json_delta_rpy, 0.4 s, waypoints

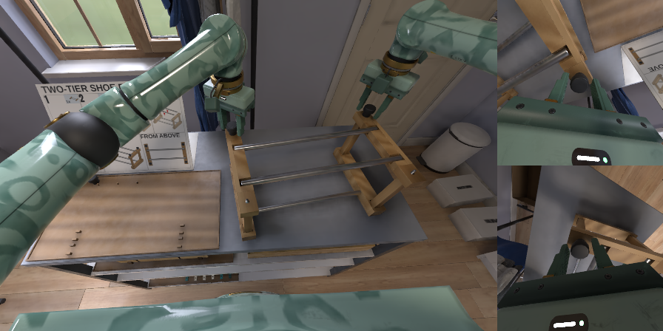R 576 -380 225, 1 0 -100, -78 -62 -1, 42. L 524 18 225, 0 0 -100, 55 83 0, 42. Base. Camera 123 -4 595, 59 -3 -81, -5 -100 0

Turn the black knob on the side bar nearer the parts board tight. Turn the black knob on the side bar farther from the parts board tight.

{"right": {"position": {"x": -0.1, "y": 0.9, "z": -0.5}, "rotation": {"roll": -0.5, "pitch": 0.1, "yaw": 56.9}}, "left": {"position": {"x": 0.0, "y": 0.2, "z": 0.9}, "rotation": {"roll": 0.1, "pitch": 0.3, "yaw": 56.9}}, "base": {"forward": 0.0, "left": -0.2, "turn_left": 0.0}}
